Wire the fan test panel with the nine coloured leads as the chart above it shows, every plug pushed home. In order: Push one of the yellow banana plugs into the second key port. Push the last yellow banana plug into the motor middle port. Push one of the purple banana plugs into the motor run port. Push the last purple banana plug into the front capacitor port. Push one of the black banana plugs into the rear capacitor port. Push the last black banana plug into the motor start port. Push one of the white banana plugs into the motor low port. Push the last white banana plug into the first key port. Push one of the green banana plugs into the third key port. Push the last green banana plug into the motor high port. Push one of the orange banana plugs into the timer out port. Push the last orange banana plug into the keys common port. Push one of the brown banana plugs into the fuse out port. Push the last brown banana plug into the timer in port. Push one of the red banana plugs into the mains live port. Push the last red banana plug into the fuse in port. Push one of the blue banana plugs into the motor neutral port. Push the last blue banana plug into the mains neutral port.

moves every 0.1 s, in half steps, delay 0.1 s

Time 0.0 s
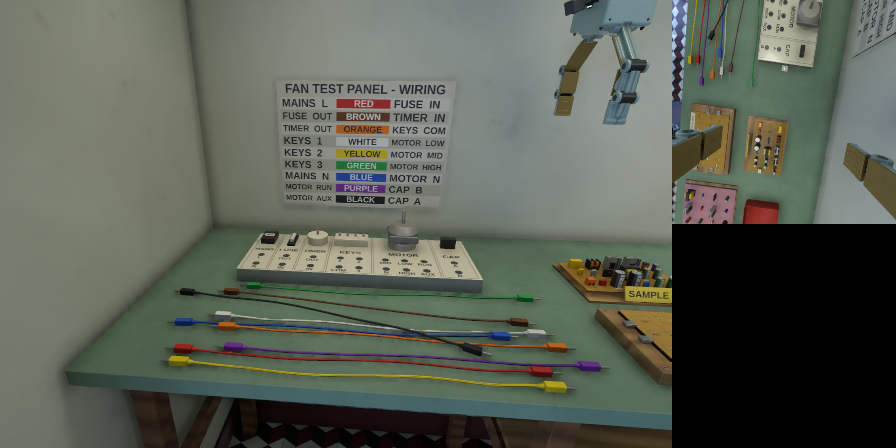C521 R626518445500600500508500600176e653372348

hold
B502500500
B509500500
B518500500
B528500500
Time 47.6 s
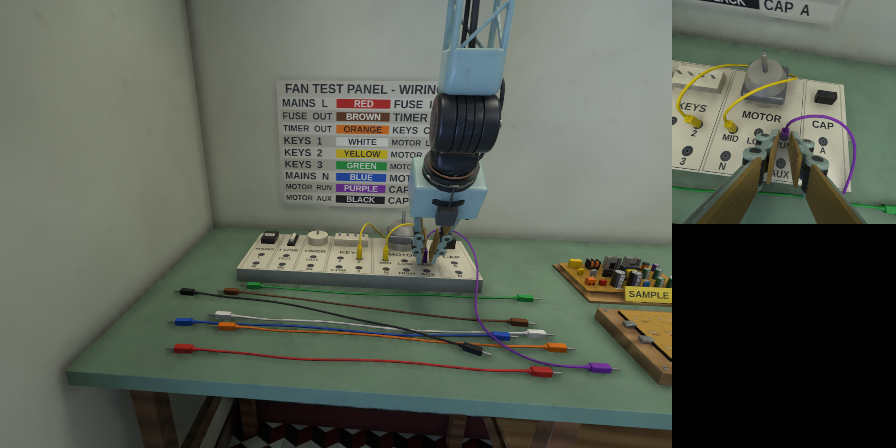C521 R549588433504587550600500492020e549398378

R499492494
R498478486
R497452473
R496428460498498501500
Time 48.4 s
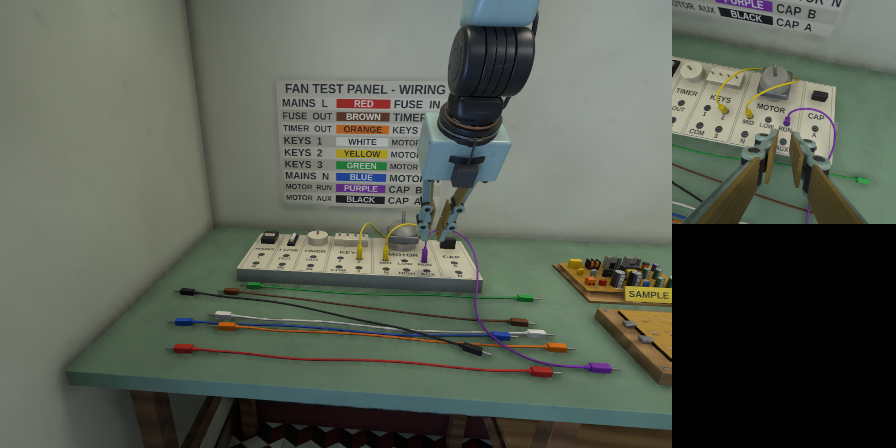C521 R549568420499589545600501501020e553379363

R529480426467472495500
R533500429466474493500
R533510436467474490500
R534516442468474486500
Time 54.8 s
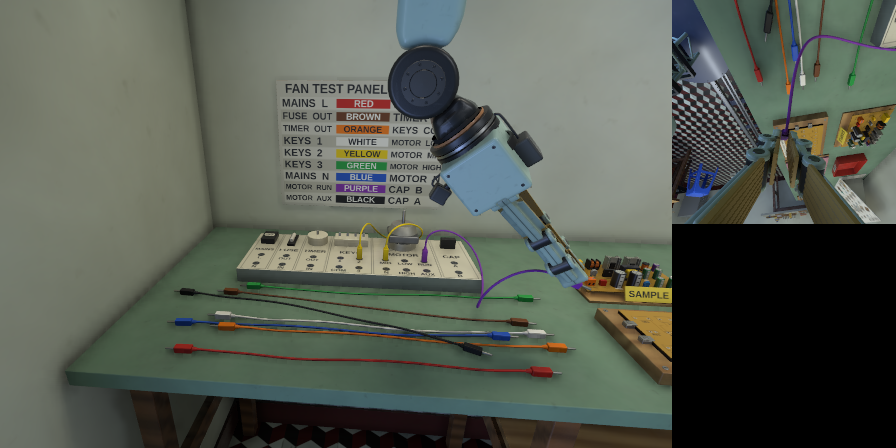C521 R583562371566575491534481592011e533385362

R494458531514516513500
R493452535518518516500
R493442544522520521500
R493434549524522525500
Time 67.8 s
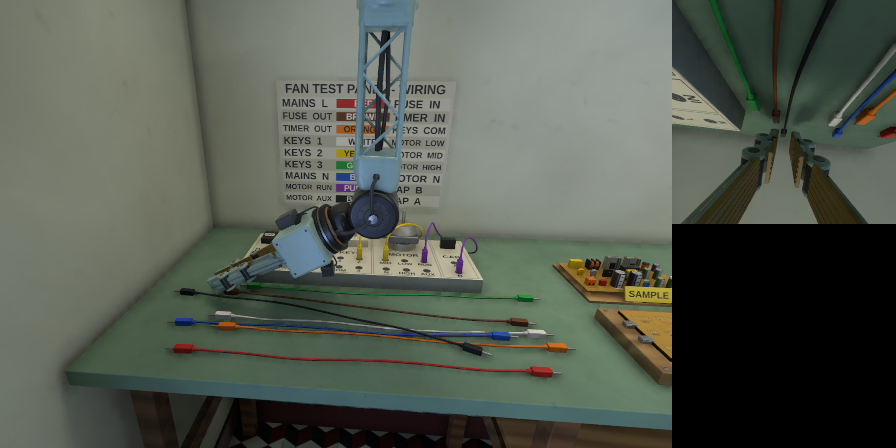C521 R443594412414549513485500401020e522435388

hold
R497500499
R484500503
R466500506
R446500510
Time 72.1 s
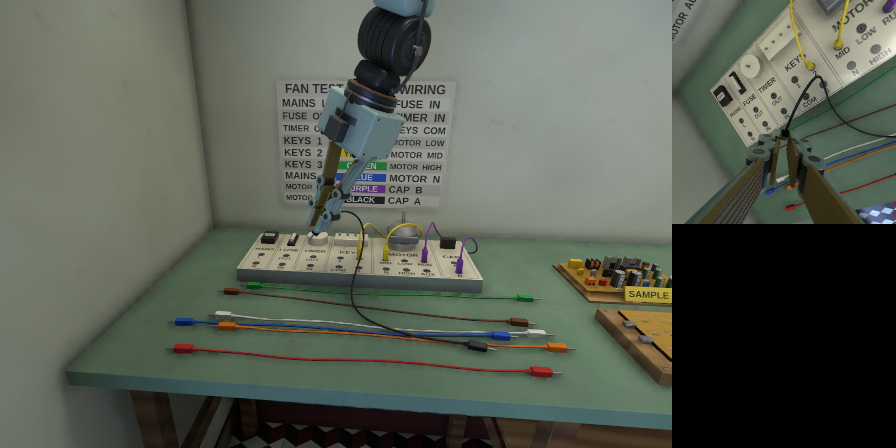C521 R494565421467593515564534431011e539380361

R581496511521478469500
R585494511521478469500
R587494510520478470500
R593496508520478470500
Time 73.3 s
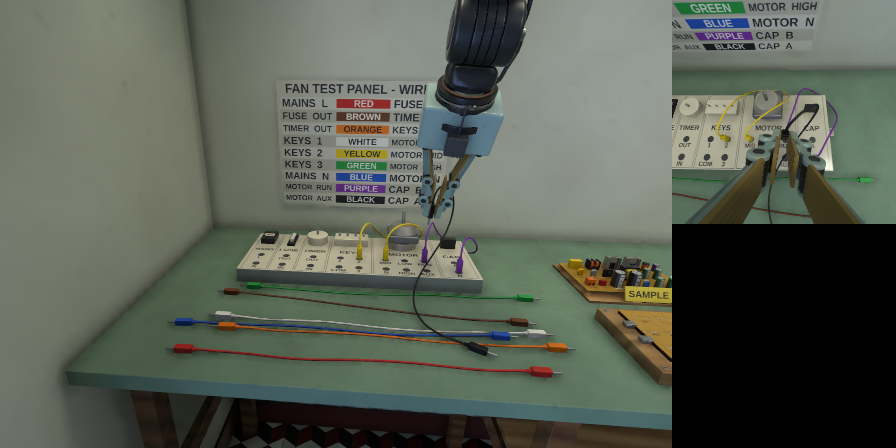C521 R552561431502588547598507483011e557372358

R540590511505484487500
R514590507505490491500
R506574504
R513548499
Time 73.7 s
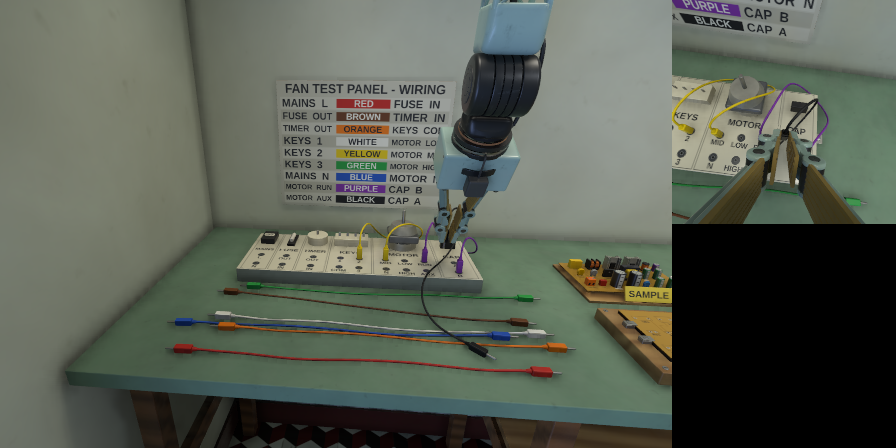C521 R560577433504587550600500492011e560386371

R523536499
R532516497
R531502495
R521498498
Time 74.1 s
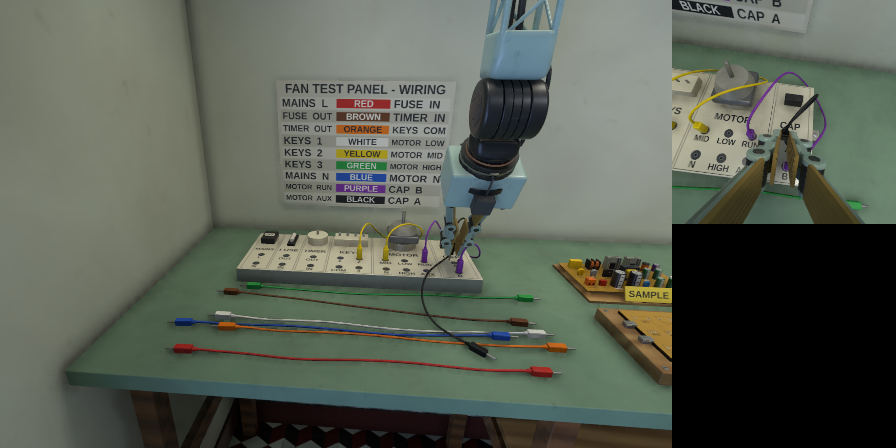C521 R565583433504586551600500492011e562393377

hold
R501500502499500498500
hold
R500500500
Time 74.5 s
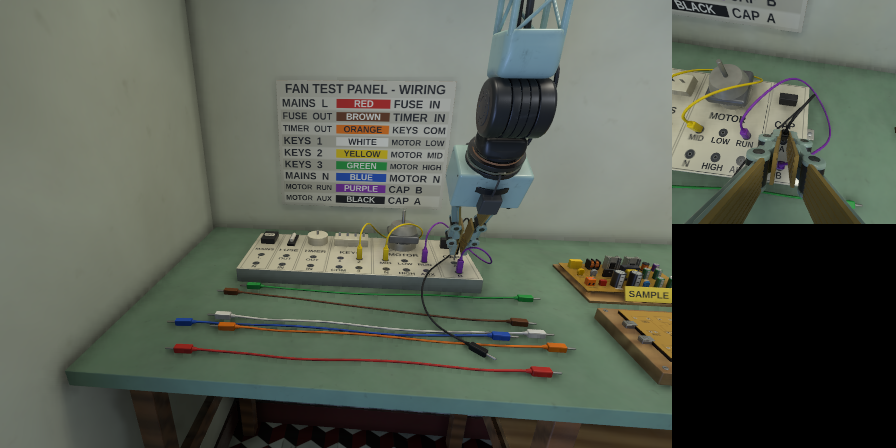C521 R566583433504586550600500492011e565393377

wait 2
R500504500
R500508500
R500512500
R499514498
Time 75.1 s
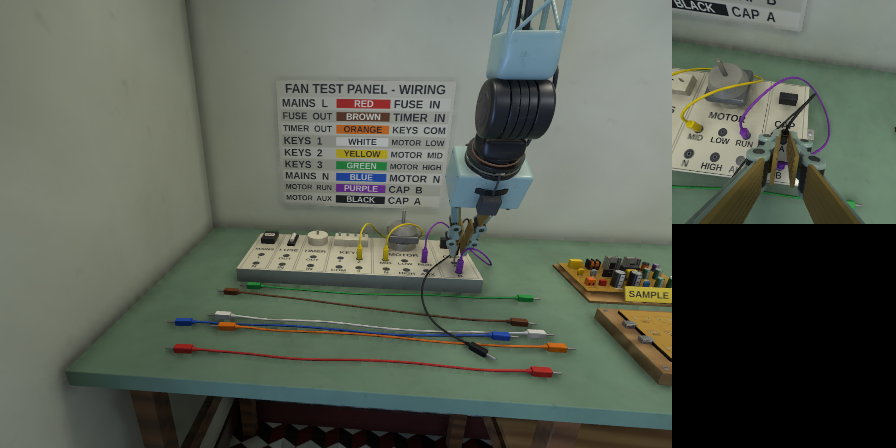C521 R566584433504586550600500492011e565393377

R500516500
R498516501
hold
hold
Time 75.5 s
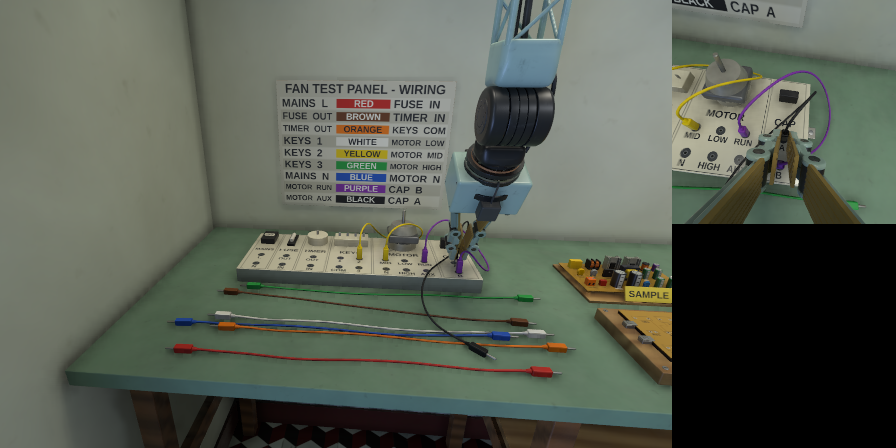C521 R566586432504586550600500492011e564396379

R500506500
hold
hold
R498510501
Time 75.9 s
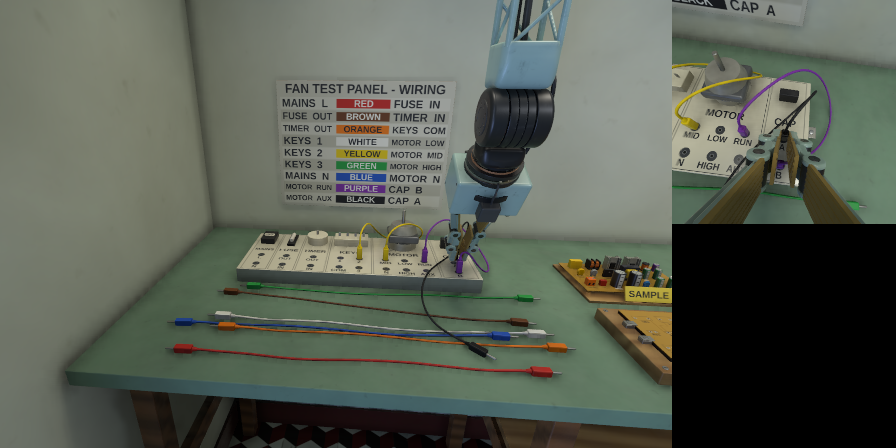C521 R566586432504586550600500492011e565396379

R498516501
R499524503
R500530504
R501532506
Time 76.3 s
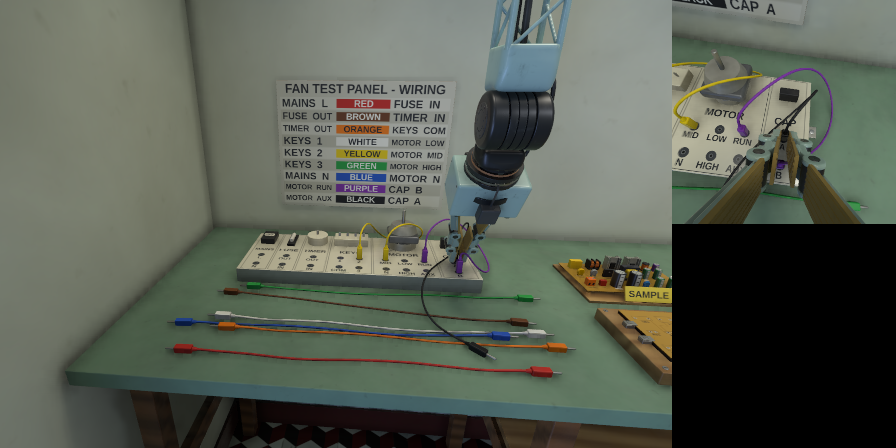C521 R566587432504586551600500492011e564397380

R501528506
R501528506
hold
hold
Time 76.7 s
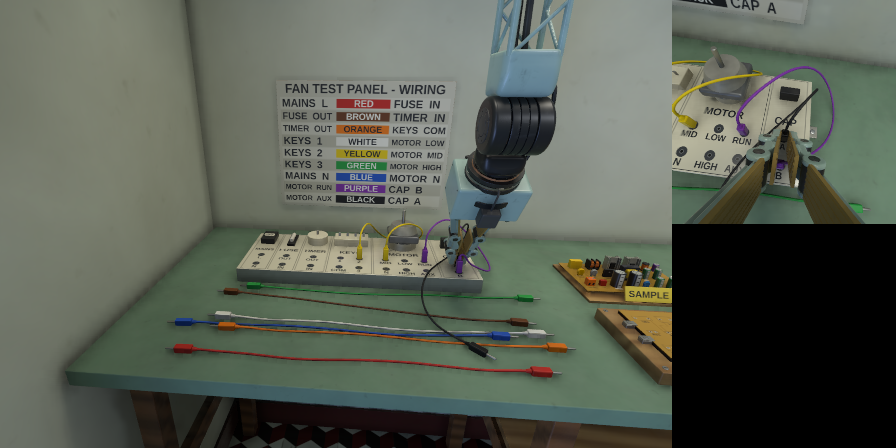C521 R566589432504586551600500493011e564399381

hold
R500520504
R499512503
R500506500
R500502500
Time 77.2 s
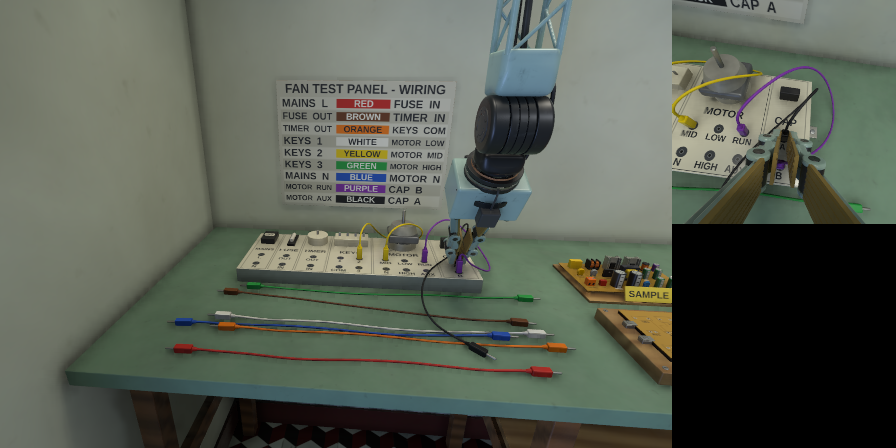C521 R566588433504586551600500493011e564398381

hold
hold
R501512502
R499520503
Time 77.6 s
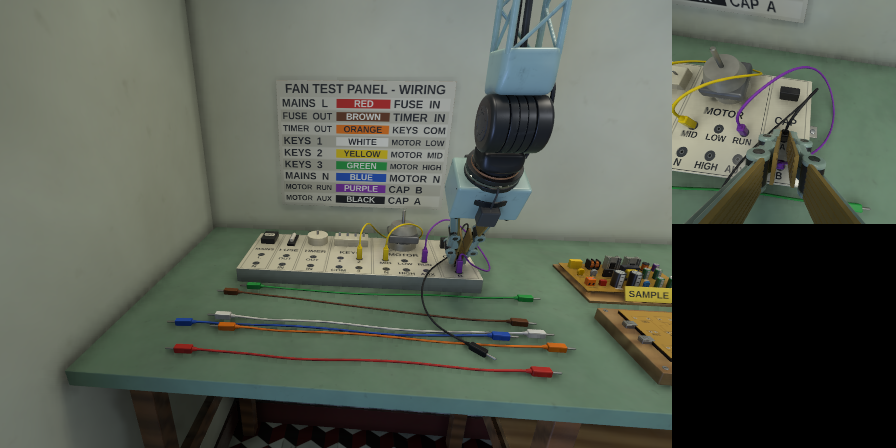C521 R566588433503586550600500493011e565398381

R500526504
R501530506
R501530506
hold
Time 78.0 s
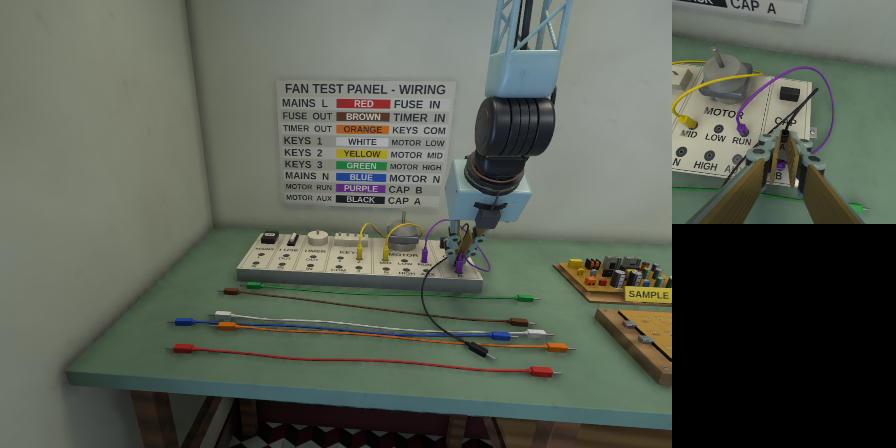C521 R566589432504585552600500493011e564399381

hold
hold
R500520504
R499512503
R501508502
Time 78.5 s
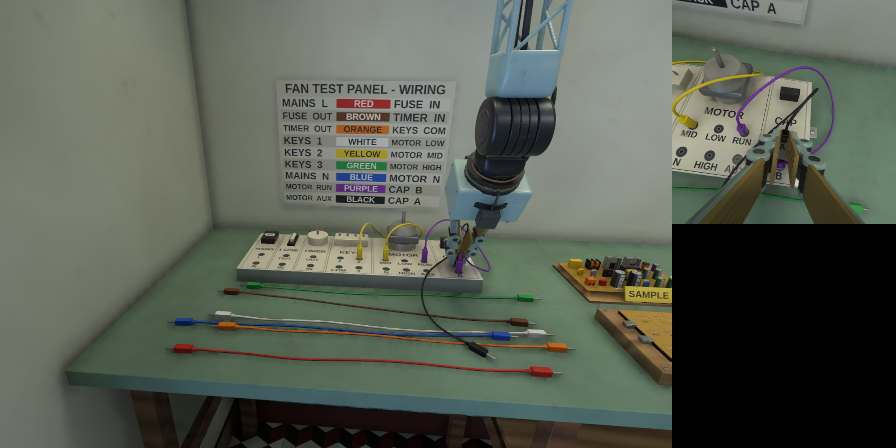C521 R566589433504586551600500493011e564399381

R500506500
hold
hold
R500506500497500499510
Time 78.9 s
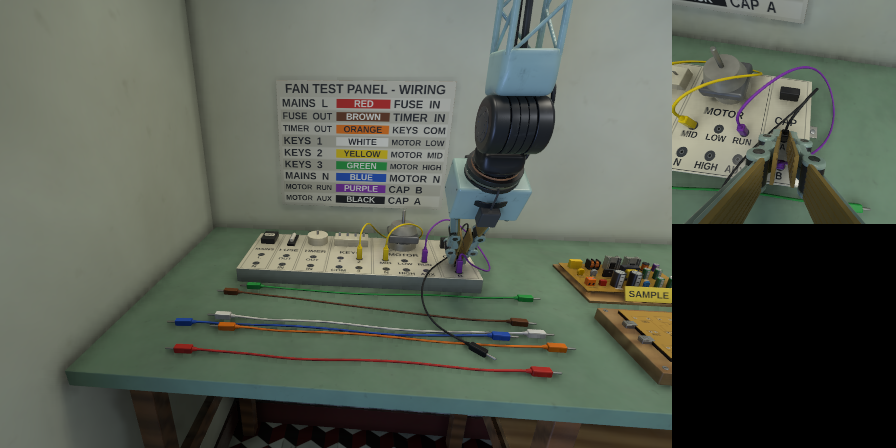C521 R566588433504586551600500493011e565398381

R500506500497500499509
hold
hold
R499492494
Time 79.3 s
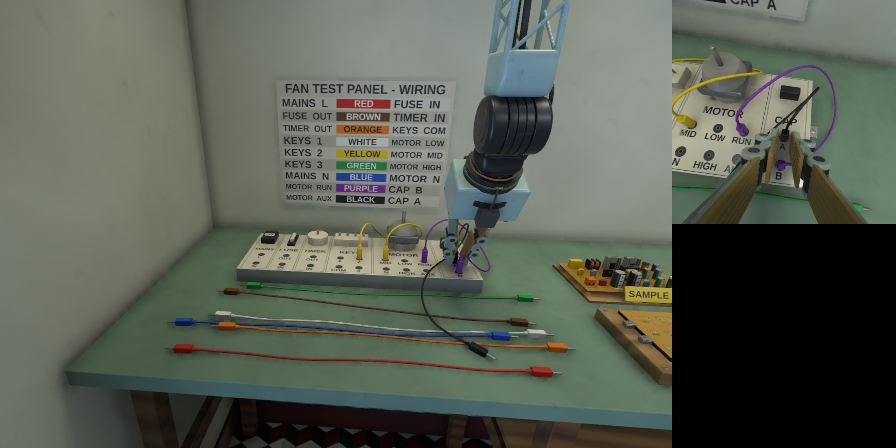C521 R566589433504587550600500493020e565398381

R499476487
R497452473
R496428460498500501500
R496416450488496503500
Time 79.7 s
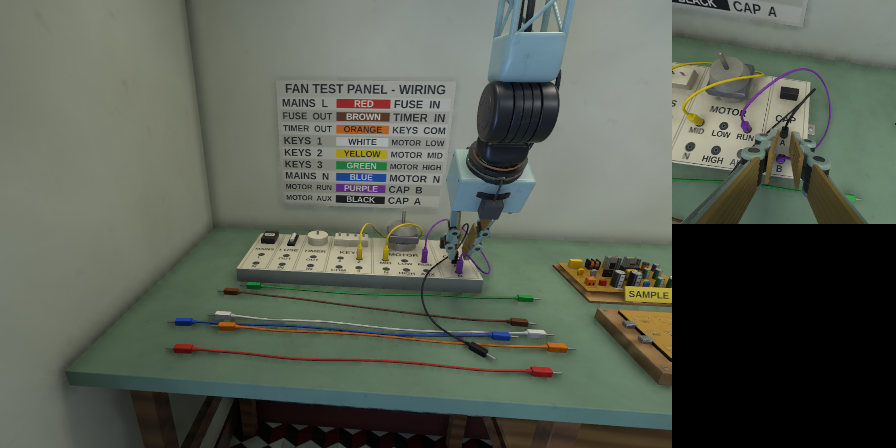C521 R566583429504587550600500493020e564394377

R494416450476490504500
R490432452465484504500
R482454453461482501500
R478476453461480500500
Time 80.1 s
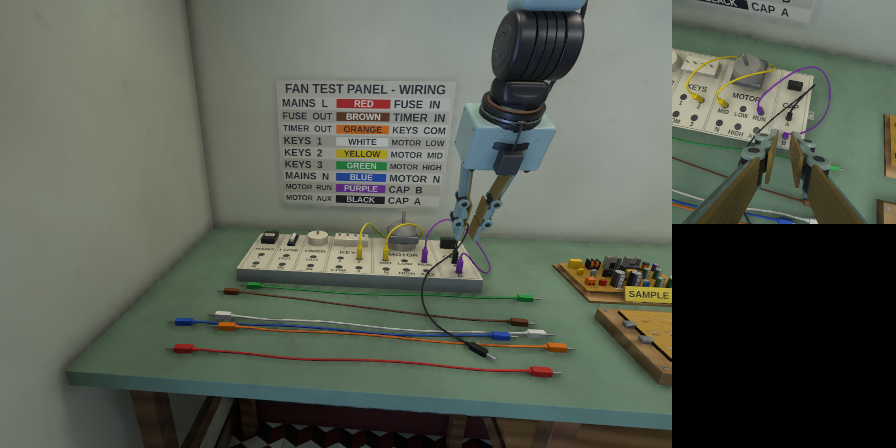C521 R564567418499594535600501500020e568375362

R472494455462480497500
R472504460462480497500
R472510464463478494500
R471514467463478494500
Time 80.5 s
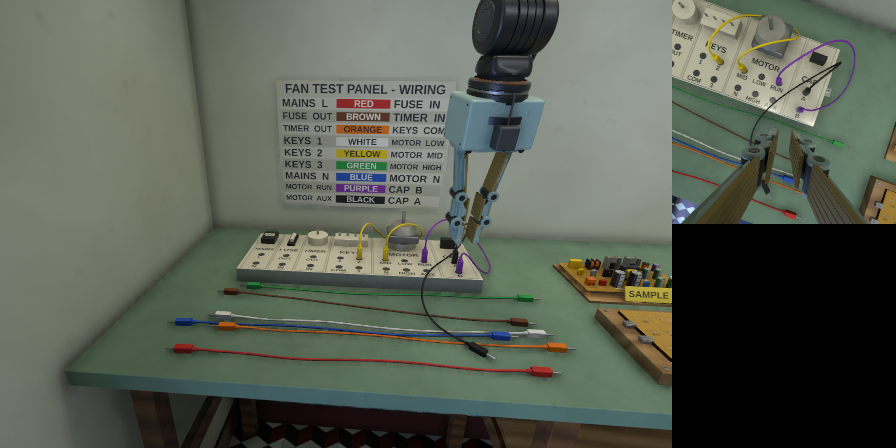C521 R559565409498599510599500514020e567371358

R471516469464478492500
R474518470466480491500
R475520472465480489500
R477522473467480488500
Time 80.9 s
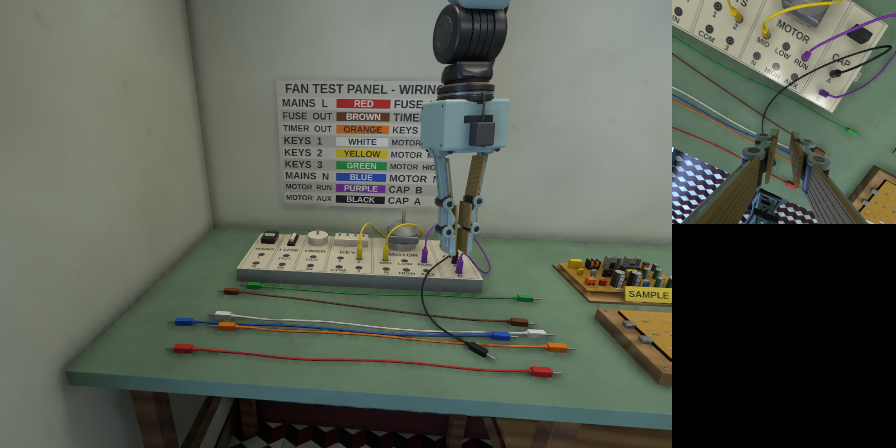C521 R553568402505599486596499530020e560377363

R476522475467480488500
R478522475468480486500
R481524476467480484500
R481528476467480484500
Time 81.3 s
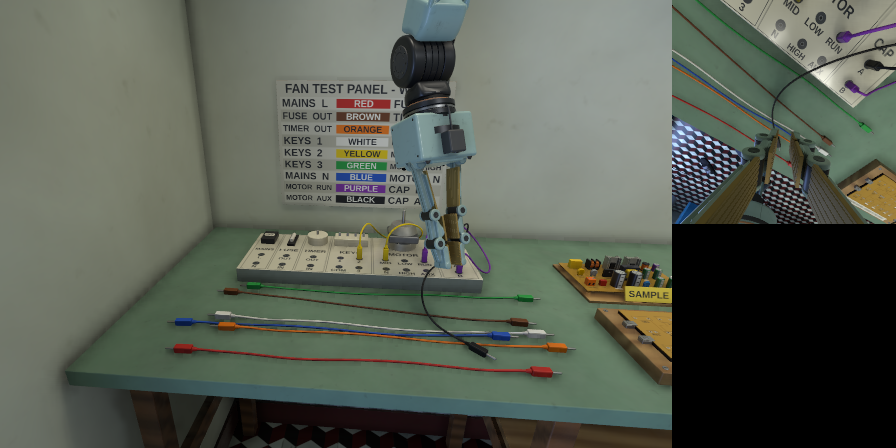C521 R549573397518592465590499543020e550389371

R482530477469480483500
R485532480468482481500
R487534480469482479500
R490538482469484479500
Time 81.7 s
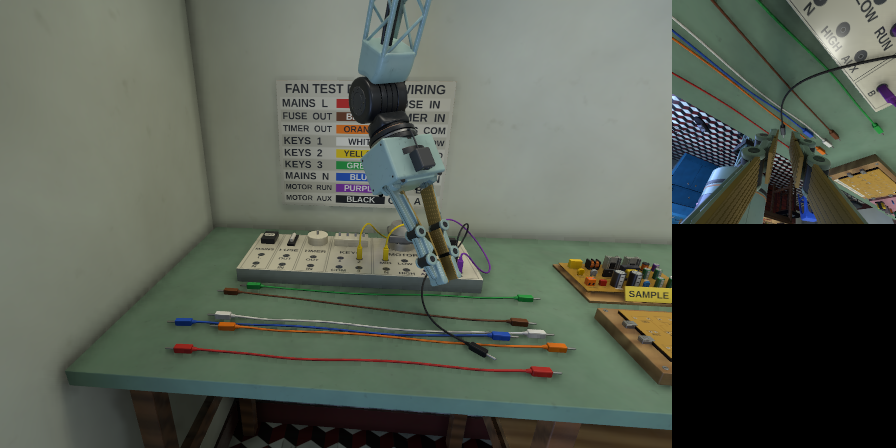C521 R546578393535579449583499555020e537406380

R491542484469484479500
R495548489469484479500
R498552490470486476500
R501550493476488480500
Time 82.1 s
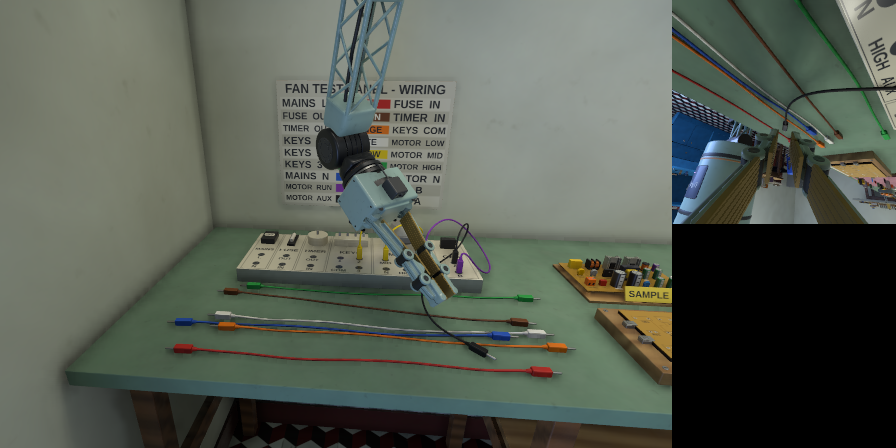C521 R544587390551560439576500564020e524430387

R500546496486494487500
R503530497
hold
R500504500
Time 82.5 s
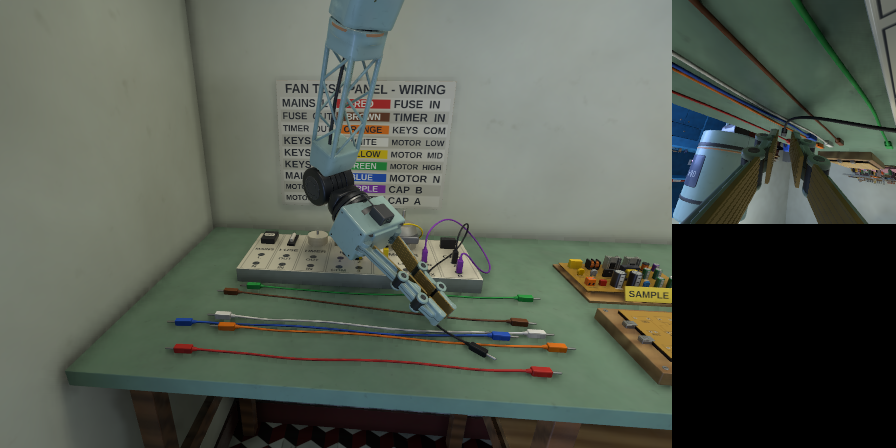C521 R544594389558549435574500567020e518449391

hold
hold
R510500489
R522500475
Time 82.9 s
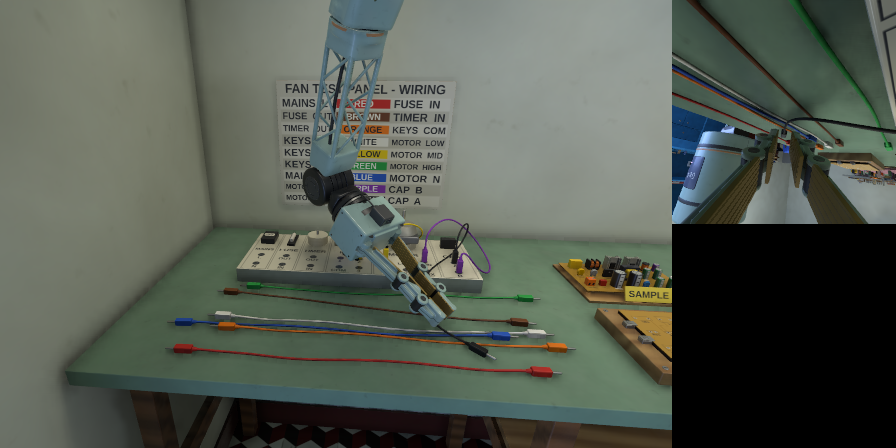C521 R544594389558550436574500567020e518449391

R535498461500498500500
R541500454
R541508454
R534516463
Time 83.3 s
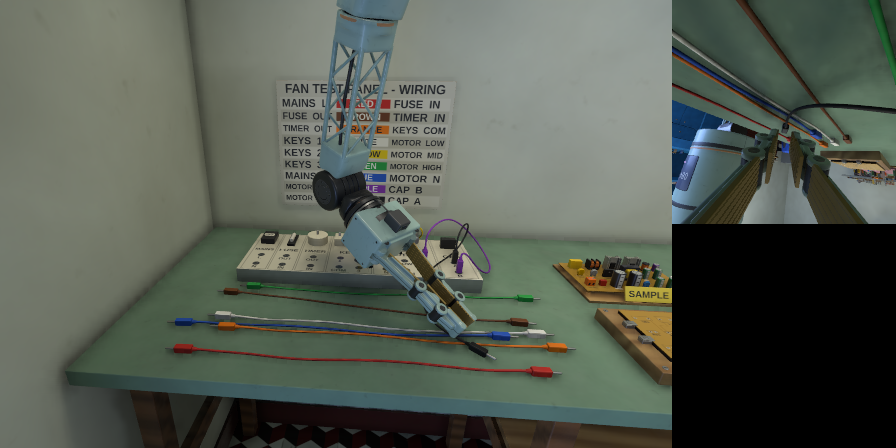C521 R552595380559550436573500568020e520445390

R519518479500500500500
R507516491
R501512497
R500510500
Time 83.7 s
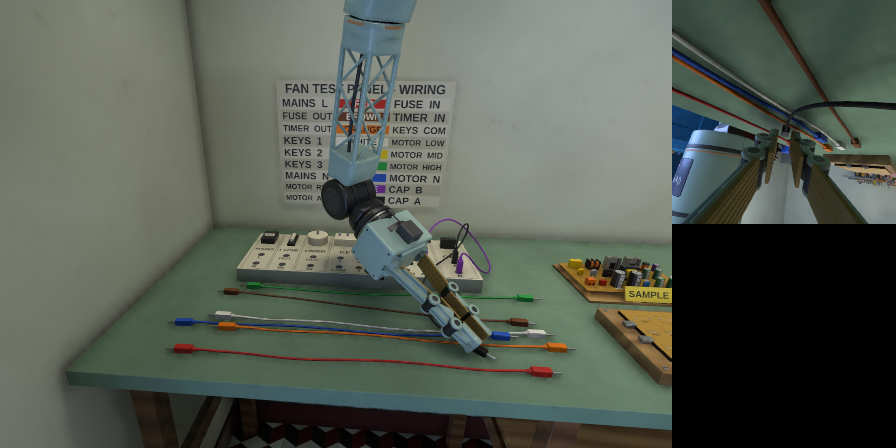C521 R555598376559550437573500568020e522445391

hold
hold
R500504500501500502480
hold
hold
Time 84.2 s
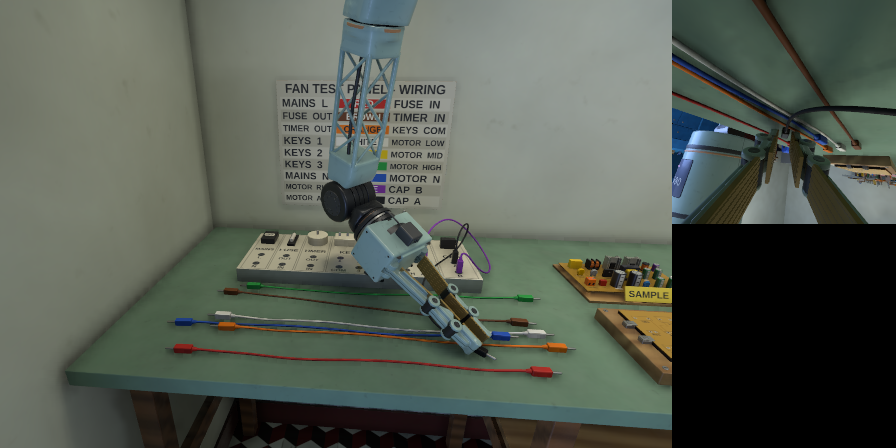C521 R555599376559550436573500568020e522446391

hold
hold
hold
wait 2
R498486501
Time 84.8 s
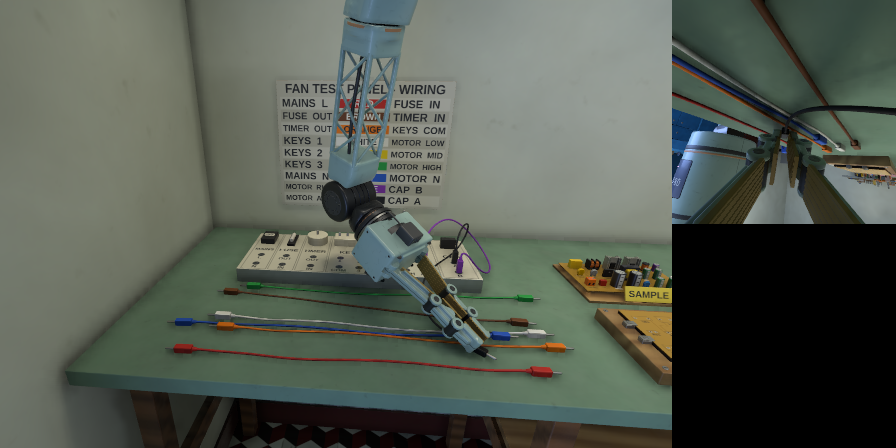C521 R556599377559550437573499568011e522446391

R496464502501500502500
R488436512508504509500
R479416522517508514500
R472410532524512520500
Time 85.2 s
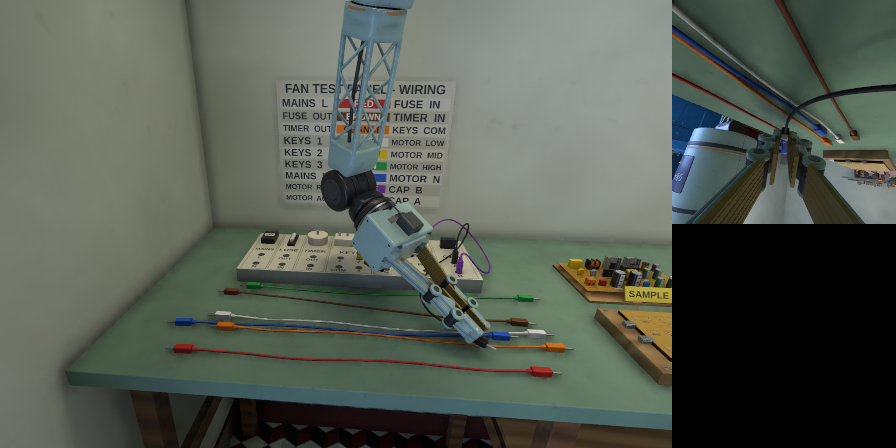C521 R554592377558553438573500568011e523438389

R470412537527512521500
R474414542527514521500
R481410543527516523500
R490410543529518522500
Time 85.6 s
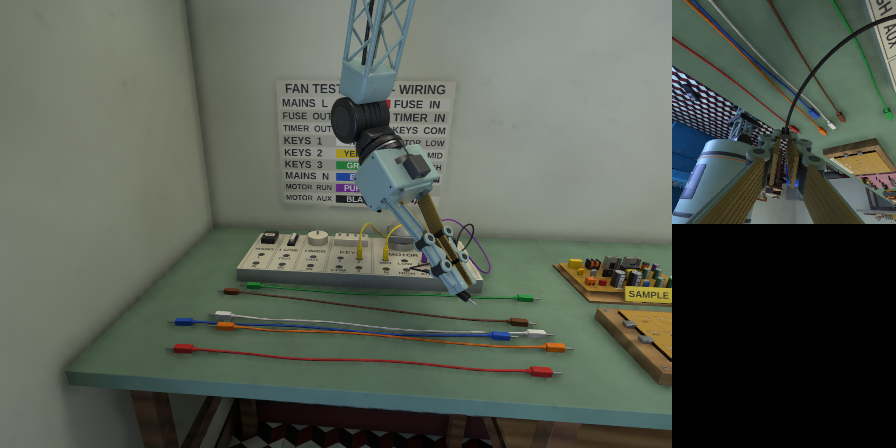C521 R548574385544571446578499562011e531409379

R498410540529518522500
R504412540531518521500
R508414540530518520500
R510414539530518520500
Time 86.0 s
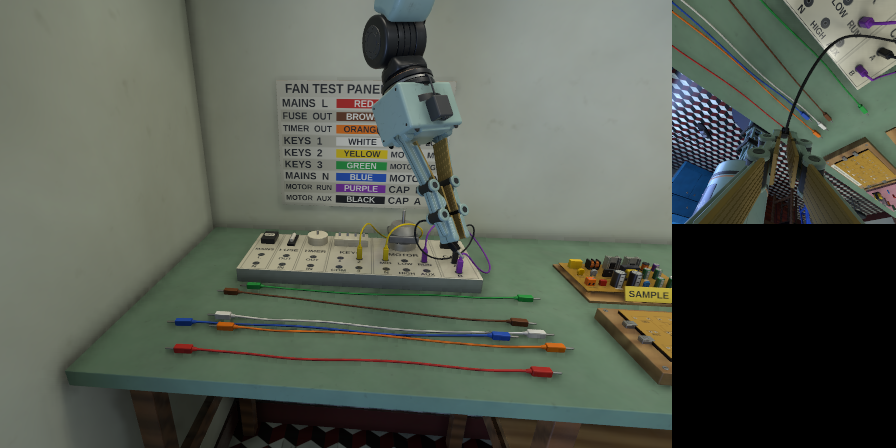C521 R547555393526587459586499552011e545383365

R510414539529518518500
R512414538531518517500
R512414538533516516500
R512414538535516515500
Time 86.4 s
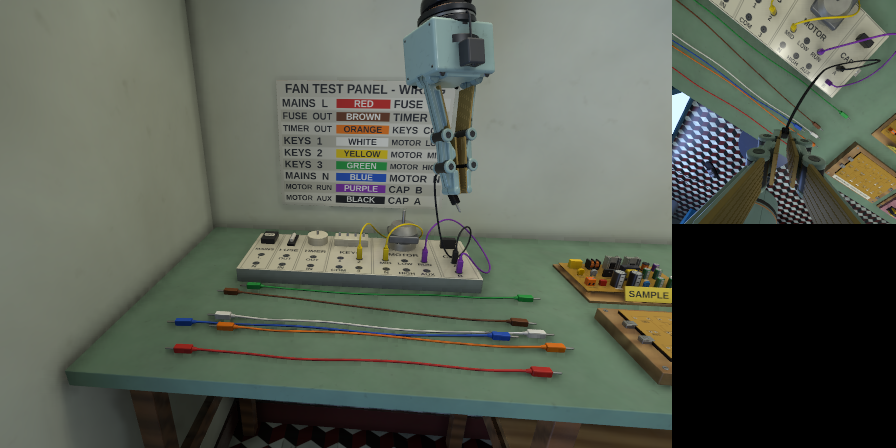C521 R550537401509597477592501540011e559364348

R510412539535516515500
R510412544534518514500
R513416551534516514500
R511426567536516513500
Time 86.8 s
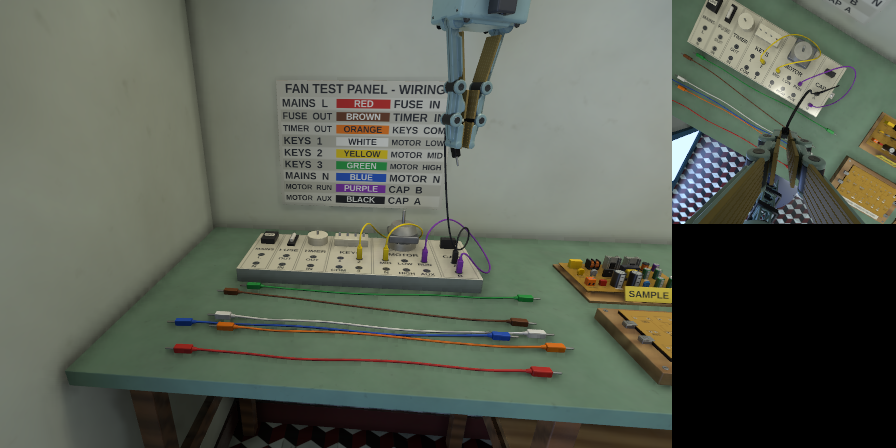C521 R552519410496600501596503529011e568349329

R510438583535516511500
R508456599534518509500
R505476613534518509500
R502504617532518508500
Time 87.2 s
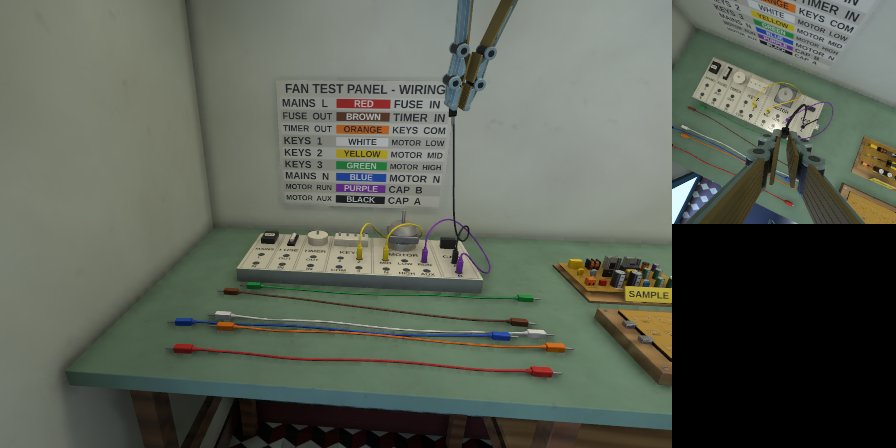C521 R554506426490596525598506519011e573343320

R501526615529516507500
R499552605526516504500
R499574590520516502500
R497594573518514501500
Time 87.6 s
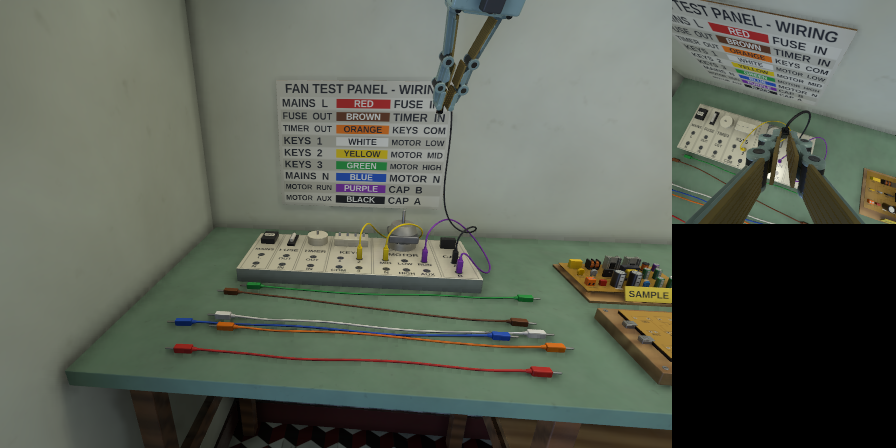C521 R554510449489590542599508508011e573350331

R495604559515512500500
R494610537512512497500
R490614513507512495500
R487606475504510494500
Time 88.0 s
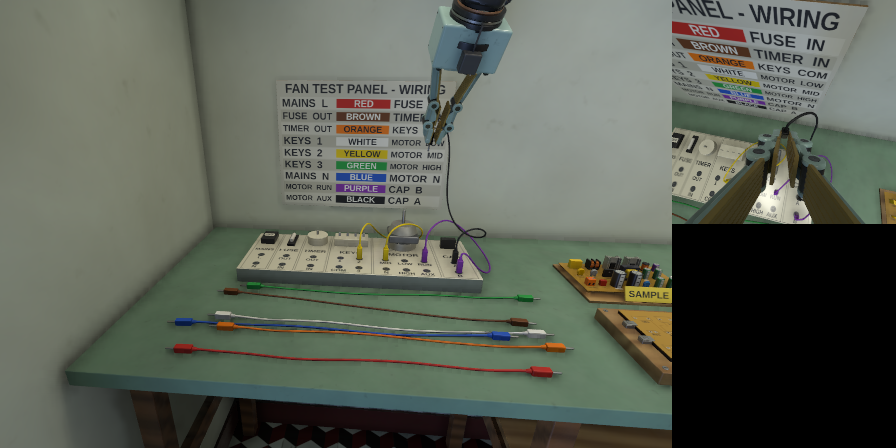C521 R554530462493586551600508499011e569363349

R487592434499508492500
R487568403499504492500
R487556390496504491500
R490550387494502492500
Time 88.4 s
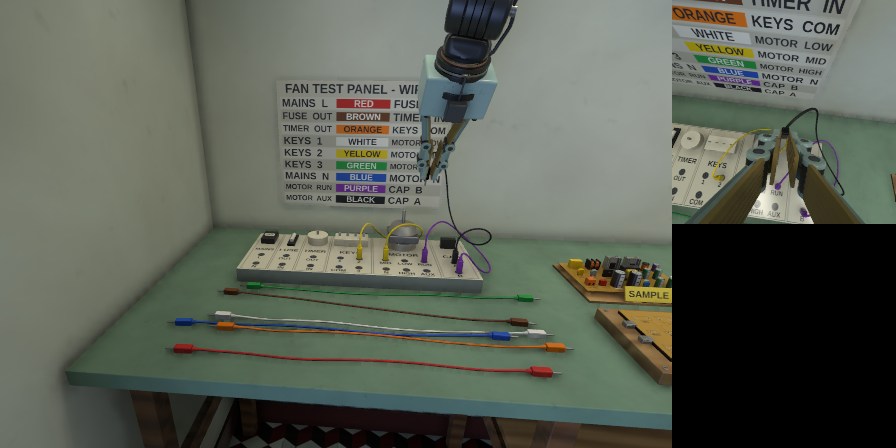C521 R551548451500585553600504494011e561370356

R490548385
R491550388494502496500
R489556394
R491570413
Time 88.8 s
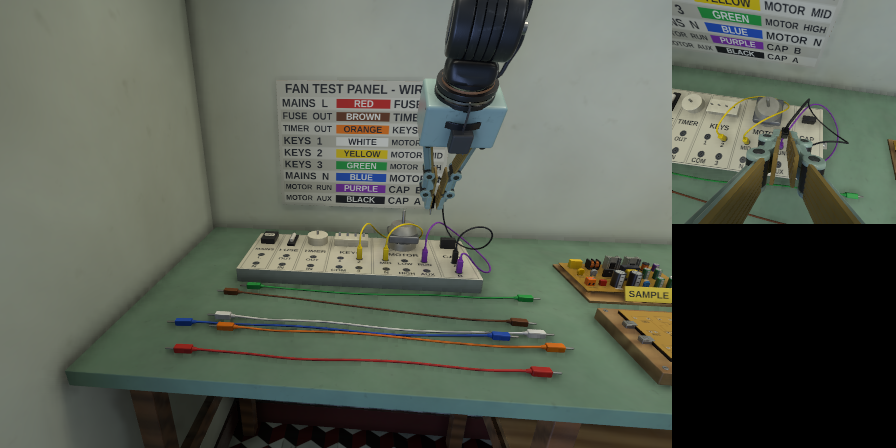C521 R549557428503585552600501493011e554371356

R493590442
R494594472
R497582493
R499558509
